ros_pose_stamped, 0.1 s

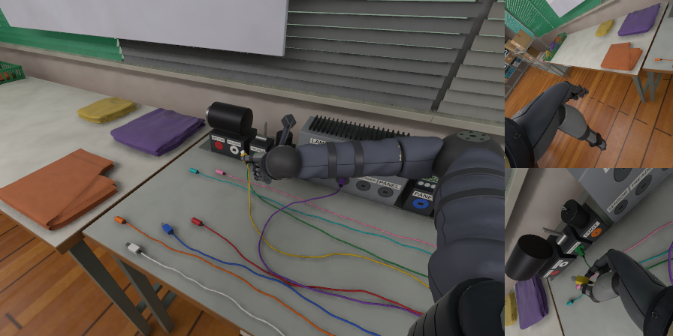R 617 -285 911, 87 39 -30, 10 -74 -66, 3, tips 16 33 124, 16 59 125, 7 44 65, -10 42 58, -22 41 53. L 389 478 1223, 0 0 -100, -100 0 0, 96, tips 15 12 123, 21 -106 124, 4 -106 125, -13 -107 122, -28 -104 102. Base. Head -28 38. Camera 126 -40 1311, 69 -37 -62, -47 -88 0
right_pose: {position: {x: 0.6171, y: -0.2854, z: 0.9109}, orientation: {x: -0.794, y: 0.138, z: -0.490, w: 0.331}}
right_gripper: {position: 0.0033}
right_thumb: {thumb_x: 0.0157, thumb_y: 0.0334, thumb_z: 0.1241}
right_index: {index_x: 0.0157, index_y: 0.0593, index_z: 0.1252}
right_middle: {middle_x: 0.0067, middle_y: 0.0442, middle_z: 0.0649}
right_ring: {ring_x: -0.0102, ring_y: 0.0419, ring_z: 0.0578}
right_little: {little_x: -0.0217, little_y: 0.0413, little_z: 0.0528}
left_pose: {position: {x: 0.3891, y: 0.4781, z: 1.2231}, orientation: {x: 0.707, y: -0.707, z: 0.000, w: 0.000}}
left_gripper: {position: 0.0960}
left_thumb: {thumb_x: 0.0150, thumb_y: 0.0120, thumb_z: 0.1231}
left_index: {index_x: 0.0211, index_y: -0.1057, index_z: 0.1242}
left_middle: {middle_x: 0.0040, middle_y: -0.1062, middle_z: 0.1253}
left_ring: {ring_x: -0.0126, ring_y: -0.1069, ring_z: 0.1215}
left_little: {little_x: -0.0281, little_y: -0.1044, little_z: 0.1022}
base: {forward: 0.0000, left: 0.0000, turn_left: 0.000}
head: {pan: -0.489, tilt: 0.666}

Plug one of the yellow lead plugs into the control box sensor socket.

right_pose: {position: {x: 0.5976, y: -0.3167, z: 0.9118}, orientation: {x: -0.759, y: 0.200, z: -0.504, w: 0.360}}
right_gripper: {position: 0.0000}
right_thumb: {thumb_x: 0.0154, thumb_y: 0.0403, thumb_z: 0.1226}
right_index: {index_x: 0.0165, index_y: 0.0533, index_z: 0.1234}
right_middle: {middle_x: 0.0066, middle_y: 0.0442, middle_z: 0.0648}
right_ring: {ring_x: -0.0104, ring_y: 0.0418, ring_z: 0.0579}
right_little: {little_x: -0.0208, little_y: 0.0403, little_z: 0.0536}
left_pose: {position: {x: 0.3891, y: 0.4780, z: 1.2232}, orientation: {x: 0.707, y: -0.707, z: 0.000, w: 0.000}}
base: {forward: 0.0001, left: 0.0000, turn_left: -0.001}
head: {pan: -0.487, tilt: 0.666}
